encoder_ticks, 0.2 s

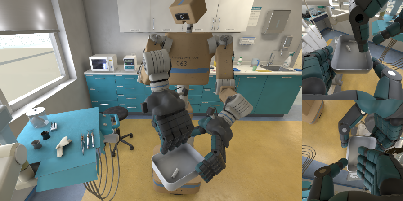R joints 63 17 57 -153 103 160, 741 -186 140, 24 18 -96, 80 53 30, 30, tips 0 -29 181, 43 26 184, 14 26 184, -14 26 184, -43 26 184. L joints 52 -3 55 -135 60 -140, 757 -106 79, 44 -72 -53, -86 -51 -2, 114, tips 0 69 181, 43 -71 184, 14 -71 184, -14 -71 184, -43 -71 184. Torso joints 683. Camera 1129 -235 490, -89 -3 -45, -3 100 0
2770,2238,2702,309,3222,3863,30,0,-29,181,43,26,184,14,26,184,-14,26,184,-43,26,184,2637,2015,2674,507,2736,461,114,0,69,181,43,-71,184,14,-71,184,-14,-71,184,-43,-71,184,683

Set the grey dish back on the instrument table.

2771,2236,2692,309,3229,3899,30,0,-29,181,43,26,184,14,26,184,-14,26,184,-43,26,184,2637,2015,2674,507,2736,460,99,0,47,182,43,-63,185,14,-64,185,-14,-64,185,-43,-63,185,683
